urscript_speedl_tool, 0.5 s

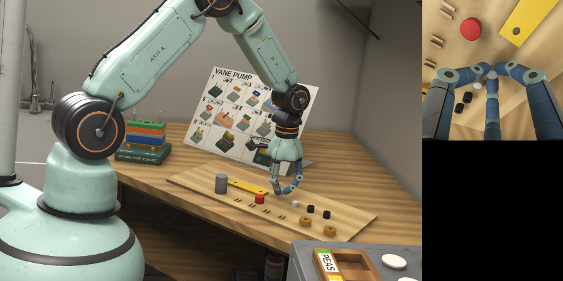R 220 513 1214, 1 100 0, 58 -1 81, 10, tips 0 -13 146, 11 6 146, -12 7 146. Base. Camera 558, 2 31 95, 100 -7 0

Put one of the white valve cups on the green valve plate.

speedl(in_tool([0.205, 0.020, -0.122, -0.01, 0.01, -0.42]), a=5)
rq_move(255)
set_thumb([0.000, 0.000, 0.000])
set_index([0.000, 0.000, 0.000])
set_middle([0.000, 0.000, 0.000])
set_base([0.000, 0.000, 0.000])
